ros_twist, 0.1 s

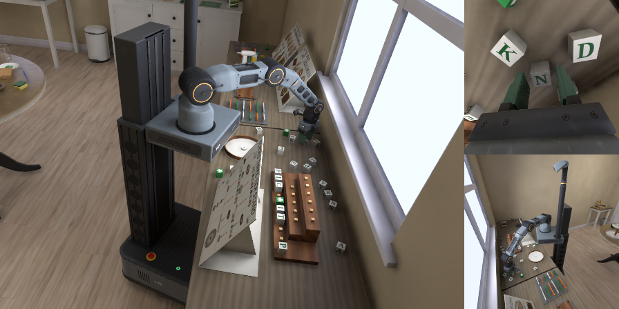R 452 441 36, -1 0 -100, 43 90 -1, 44. Base. Camera 568 -1042 959, -25 76 -60, 92 38 10

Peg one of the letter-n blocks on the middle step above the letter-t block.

twist: {linear: {x: 0.001, y: -0.002, z: -0.037}, angular: {x: 0.00, y: 0.00, z: 0.00}}
gripper: {position: 0.019}
cmd_vel: {linear: {x: 0.000, y: 0.000}, angular: {z: 0.00}}
